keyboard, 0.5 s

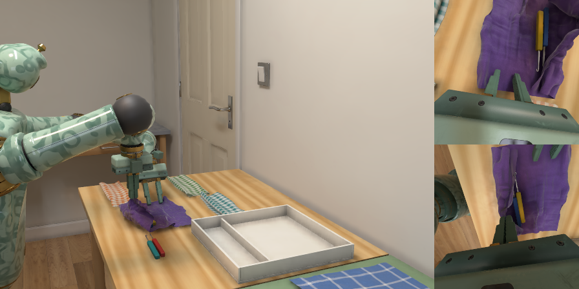R -252 430 1300, -2 100 3, 87 0 50, 2. L -212 504 1451, 21 85 -49, -92 0 -40, 29. Base. Camera 521, 0 21 98, 100 1 0

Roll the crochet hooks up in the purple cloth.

R> a19 f4 s10 e4 z2
